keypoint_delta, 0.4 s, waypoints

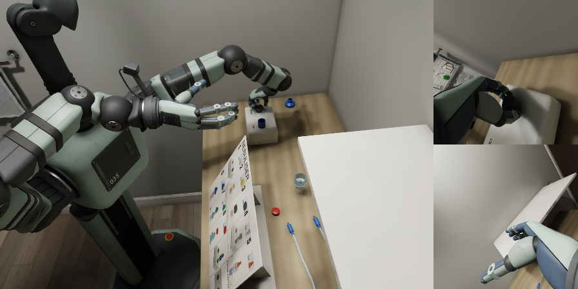R -45 375 514, 79 2 61, 61 11 -79, 81, tips 13 -10 103, 18 89 104, 3 90 105, -11 90 102. L 77 863 1069, -1 100 0, 89 0 -45, 28, tips 13 -17 104, 20 -57 105, 5 -58 105, -9 -36 47. Base. Camera 1755, -8 70 71, 99 12 0

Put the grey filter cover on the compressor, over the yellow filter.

R500500500500500499500500499 L501500500480501498519501501t502480495i498509498m500510497r500500501 B500500500
